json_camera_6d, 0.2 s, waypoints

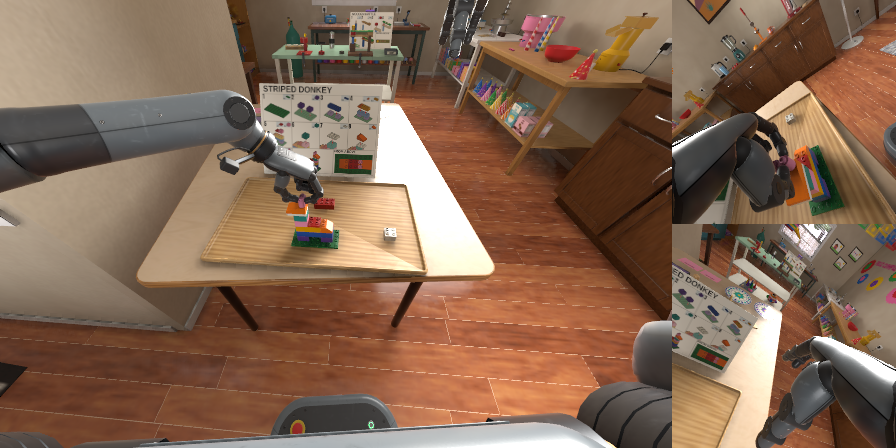R 214 -334 412, 0 68 73, 26 -70 66, 96, tips 17 -13 122, 29 106 123, 6 107 125, -18 107 121. L -78 -53 532, 4 68 73, -99 11 -5, 3, tips 17 -31 107, 25 -57 108, 6 -45 63, -13 -42 57. Base. Camera 1224, 0 -68 -73
{"right": {"position": [0.214, -0.334, 0.412], "rotation": [-0.966, -0.190, 0.177, 0.260, -0.704, 0.661], "gripper": 0.096, "thumb": [0.017, -0.013, 0.122], "index": [0.029, 0.106, 0.123], "middle": [0.006, 0.107, 0.125], "ring": [-0.018, 0.107, 0.121]}, "left": {"position": [-0.078, -0.053, 0.532], "rotation": [0.114, 0.721, -0.684, -0.993, 0.110, -0.050], "gripper": 0.003, "thumb": [0.017, -0.031, 0.107], "index": [0.025, -0.057, 0.108], "middle": [0.006, -0.045, 0.063], "ring": [-0.013, -0.042, 0.057]}, "base": [0.000, 0.000, 0.000]}

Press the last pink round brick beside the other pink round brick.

{"right": {"position": [0.214, -0.334, 0.412], "rotation": [-0.966, -0.190, 0.178, 0.260, -0.703, 0.662], "gripper": 0.096, "thumb": [0.017, -0.013, 0.122], "index": [0.029, 0.106, 0.124], "middle": [0.006, 0.107, 0.125], "ring": [-0.018, 0.107, 0.121]}, "left": {"position": [-0.078, -0.050, 0.535], "rotation": [0.114, 0.719, -0.685, -0.993, 0.109, -0.051], "gripper": 0.000, "thumb": [0.018, -0.037, 0.105], "index": [0.025, -0.051, 0.105], "middle": [0.006, -0.045, 0.063], "ring": [-0.013, -0.042, 0.058]}, "base": [0.000, 0.000, 0.000]}
